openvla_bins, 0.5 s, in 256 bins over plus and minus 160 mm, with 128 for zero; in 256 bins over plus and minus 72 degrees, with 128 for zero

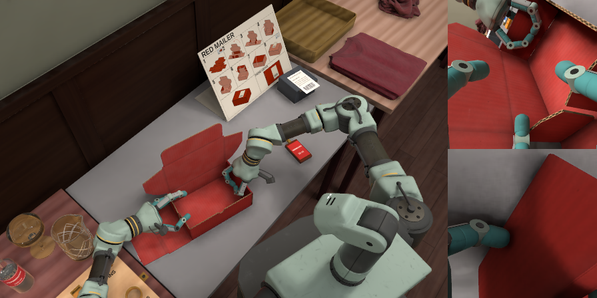R 41 133 1338, -29 66 69, -80 23 -56, 16, tips 0 -22 132, 8 10 127, -8 10 128. L -136 170 1212, 77 -33 55, 41 91 -3, 75, tips 0 45 147, 39 -23 147, -39 -23 147. Base. Camera 1185, 0 -59 -81

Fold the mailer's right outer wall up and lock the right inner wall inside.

129 128 129 128 128 128 0 128 128 128 128 128 128 128 128 128 128 128 128 128 128 128 150 128 128 128 128 128 128 128 128 128 128 128 128
